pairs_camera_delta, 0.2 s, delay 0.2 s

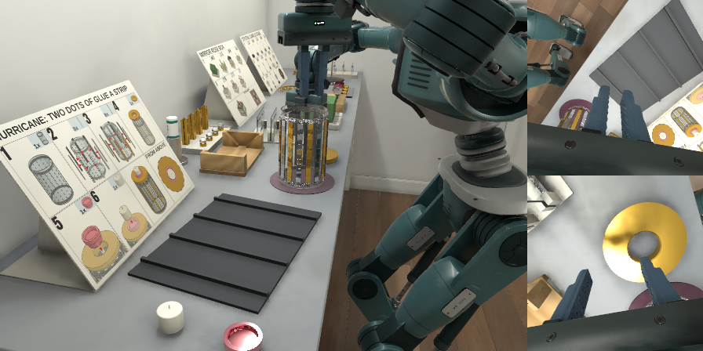R 121 -126 1261, -1 92 40, 86 21 -46, 60. L 82 -148 728, 0 92 39, -98 8 -19, 16. Base. Camera 459, 0 -92 -40

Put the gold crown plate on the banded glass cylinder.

R: position x=+4 y=+24 z=+11 rotation rx=+0.0 ry=-0.1 rz=+0.0 | L: position x=+0 y=+0 z=+0 | base forward=+0 left=+0 turn_left=+0.0
